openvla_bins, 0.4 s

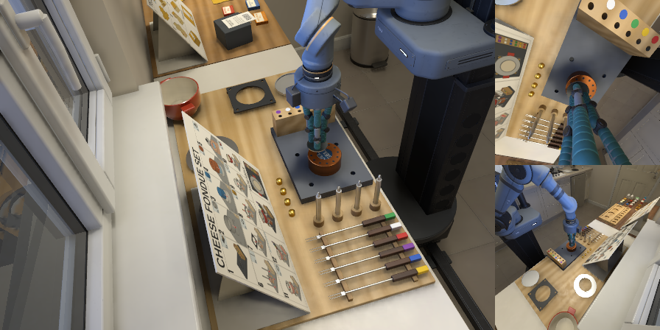R 174 -63 1037, 12 67 73, 11 -74 66, 16. Base. Camera 1662, -13 -67 -73

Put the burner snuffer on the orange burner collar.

142 137 136 128 128 128 0 128 128 128
